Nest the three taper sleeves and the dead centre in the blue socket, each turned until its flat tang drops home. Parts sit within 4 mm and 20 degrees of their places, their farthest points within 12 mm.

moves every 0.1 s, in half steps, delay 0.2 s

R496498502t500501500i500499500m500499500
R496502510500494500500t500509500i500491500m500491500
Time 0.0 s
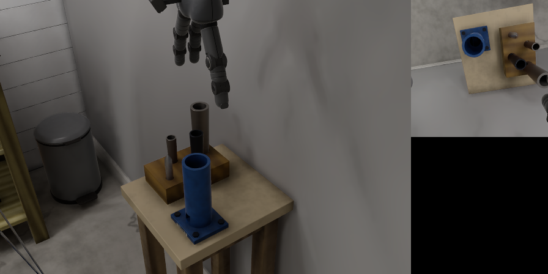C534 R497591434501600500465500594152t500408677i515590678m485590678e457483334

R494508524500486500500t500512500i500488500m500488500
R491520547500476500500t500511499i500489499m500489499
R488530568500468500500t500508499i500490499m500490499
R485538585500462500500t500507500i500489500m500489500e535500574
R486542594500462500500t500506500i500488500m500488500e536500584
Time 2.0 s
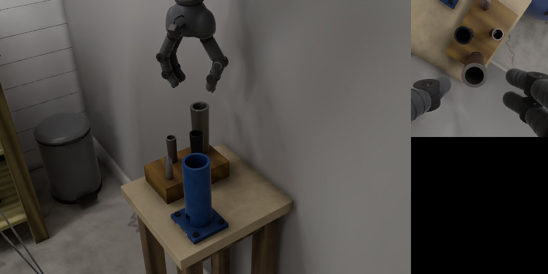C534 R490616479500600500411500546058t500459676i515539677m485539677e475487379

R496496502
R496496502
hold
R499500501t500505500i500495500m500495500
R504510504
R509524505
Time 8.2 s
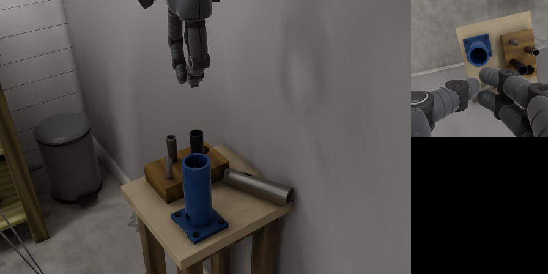C534 R492587428499600502469498595000t500490676i515509678m485508678e453484326

R509512520500466494500t500474501i500524501m500523501
R512518525500456494500t500481500i500519500m500520500e513500518
R512522525498448493500e512498519
R514522526498444490500e512500519
R514524526498444490500e515504517
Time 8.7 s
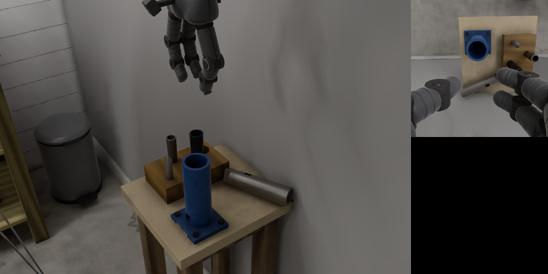C534 R495592433503600501439501579049t500463677i515535678m485534678e456483332

R514524526500444492500e515506514
R512526525500444492500e514508511
R513526524500442492500
R513526524500442492500e528538496
R512528522498444490500e532546492
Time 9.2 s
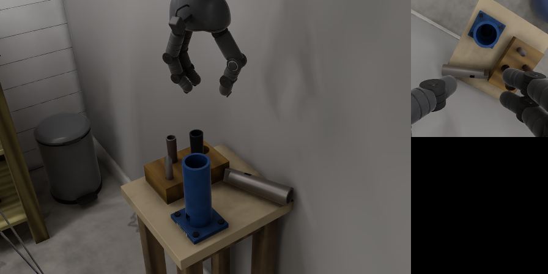C534 R499598439509600503410507542051t500462677i515536678m485536678e459484337

R513530521500444489500e524534495
R512528522500444492500
R508530521500444492500e527546489
R509532520500444492500e529556484
R512534517500444492500e521544487
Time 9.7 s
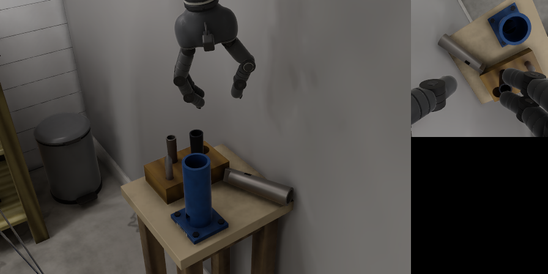C534 R504607445514599508402515490051t500462677i515536678m485536678e466493337

R512532517500442492500e513528493
R508532515498442490500e511524491
R508534515498444490500e514528491
R509540517500444492500e524554484
R513550515501450493500e528566485
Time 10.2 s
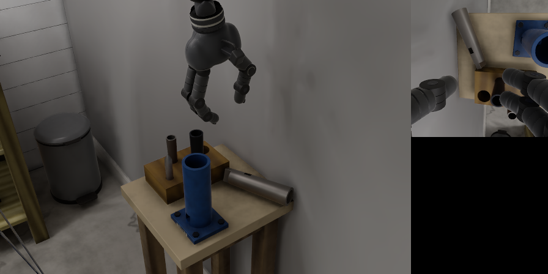C534 R507618450516598515425522437051t500462677i515536678m485536678e471501337

R515568517500466494500
R513580518501480496500
R512588517
R509588511e529550519
R507582507e526548519
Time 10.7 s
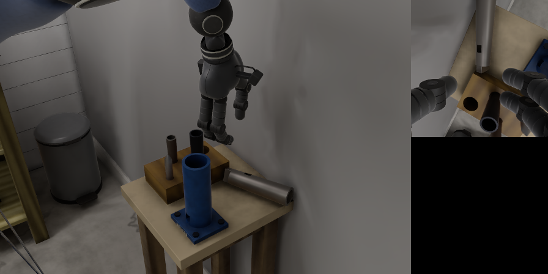C534 R512637455515597519447524418051t500462677i515536678m485536678e479515339

R506568505e526566505
R504550504e521570495
R502532504e513546495
R499512501e504520498
Re501508499
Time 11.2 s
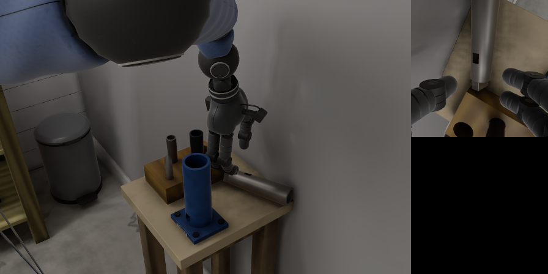C534 R514654456515597519447524419051t500462677i515536678m485536678e485528341

hold
hold
R500510503t500502500i500499500m500498500
R502520504t500505499i500497499m500496499
R504532504t500502500i500498500m500498500
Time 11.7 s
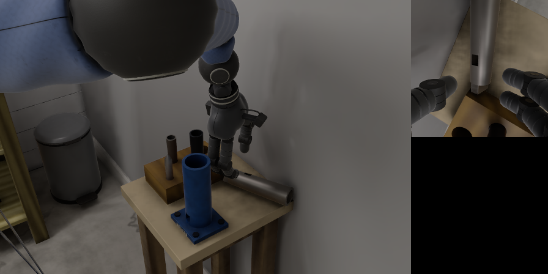C534 R514655456515597519447524419051t500462677i515536678m485536678e485529341

R506540505i500499500
R503544506m500501500
R503538506t500499500
R502528504
R500520503
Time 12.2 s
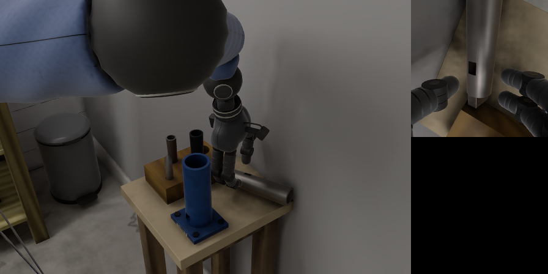C534 R516665457515597519447524419047t500464677i515534678m485534678e488536344

R499510501
hold
hold
R499498501t500504500i500496500m500496500
R500500503t500505500
Ri500496500m500495500
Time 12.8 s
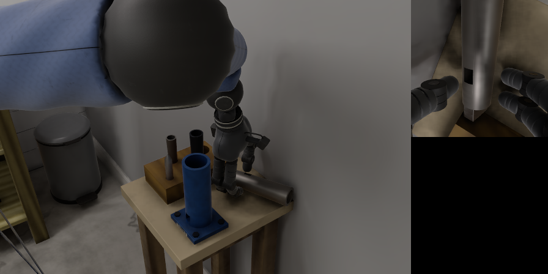C534 R516670457515597519447524419047t500464676i515534678m485534678e489538345

Rt500505500i500496500m500496500
Rt500505500i500496500m500496500
Rt500505500i500496500m500496500
Rt500499500i500496500m500496500
Rt500501500i500499500m500499500
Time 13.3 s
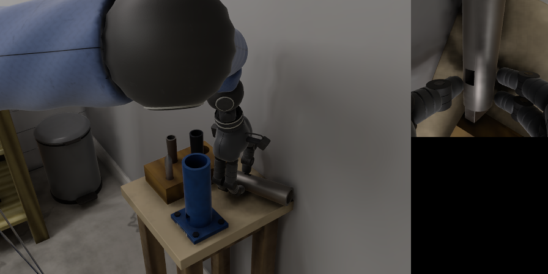C534 R516670458515597520447525419034t500471677i515528678m485528678e489538345

R496498499497504500500t500509497i500495498m500495498e502494510
R497498497496510502500t500519494i500490497m500490497
R497496494493518504500t500523491i500485495m500485495
R495496490492524506500
R495498487492526506500t500521492m500484495
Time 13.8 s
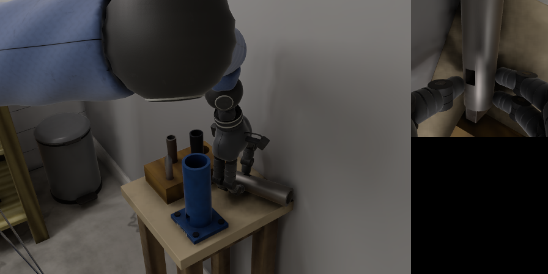C534 R516670457515598516441522422031t500473676i515526677m485527678e489536348

R495498487493526507500
R497498489492526509500
R498498487492526509500
R497498489492526509500
R497498489492528509500
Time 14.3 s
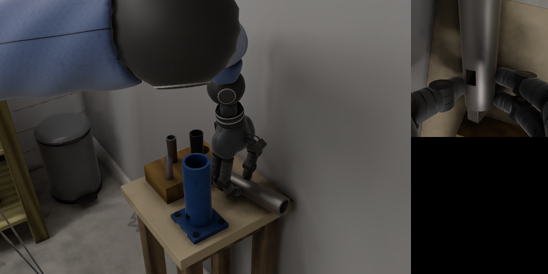C534 R516670454511599507425513435031t500473676i515526677m485527678e491536352

R497498489492528509500e506500520
R497498489495526509500e503498511
R497498489496520507500e503506506
R497498492496516504500
R498498496497510503500
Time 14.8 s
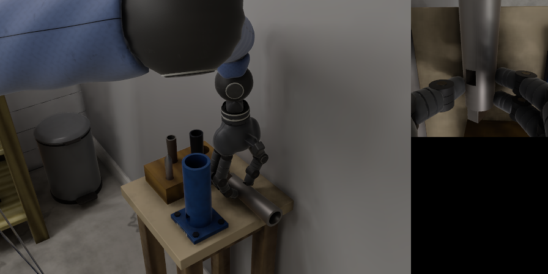C534 R516670451505600500412504454031t500473676i515526677m485527678e492535356

hold
hold
hold
Rt500511497i500493498m500491498
Rt500499500i500499500m500499500
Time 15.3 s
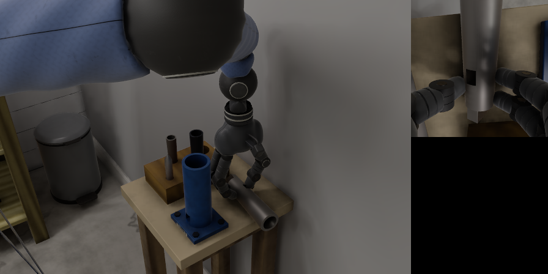C534 R516670450503600499409502459031t500473676i515526677m485527678e492536356

Rt500498500i500501500m500501500
Rt500498500i500503500m500503500
Rt500497500i500504500m500504500
Rt500493500i500508500m500508500
Rt500490500i500508500m500508500
hold
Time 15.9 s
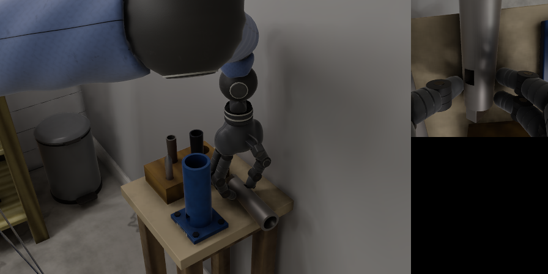C534 R516670450503600499409502459041t500467676i515531677m485531678e492536356

Rt500497500
hold
hold
hold
R496482502
R497464500
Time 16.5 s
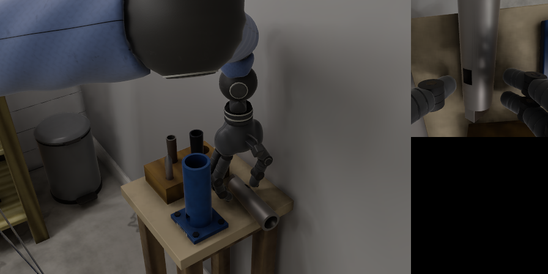C534 R515670450503600499409502459054t500461676i515537678m485537678e492536356

R500444497506500503500
R504434490511500505500
R513444474520500511500e469494416
R519462463527498515500
R523480455532498516500
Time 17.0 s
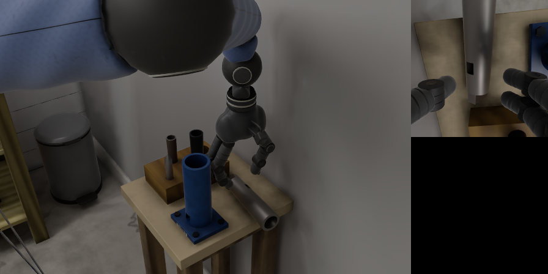C534 R517656446497600509409501459054t500461676i515537678m485537678e487532345

R521488457534500516500
R521494457534500516500
R520496458533498515500
R520500458532498516500
R520500458533500517500
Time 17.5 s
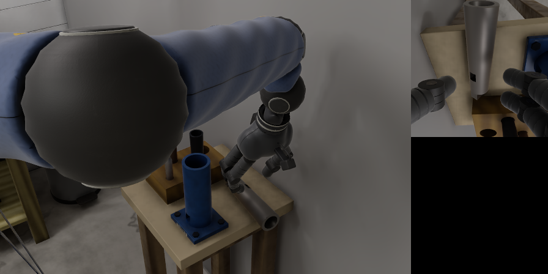C534 R523654435482591538410501457054t500461676i515537678m485537678e477542318

R520500456534500516500
R520498456534500516500
R520500458533500515500e478540465
R519502460533500515500e482538478
R520500458534500516500e487540482
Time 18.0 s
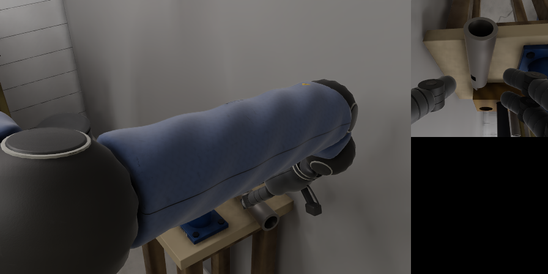C534 R529654424469571563410500457054t500461676i515537678m485537678e469554305

R520502458534500516500
R519508460533500515500
R516516463533498515500
R515526470533498517500
R511536480533500517500
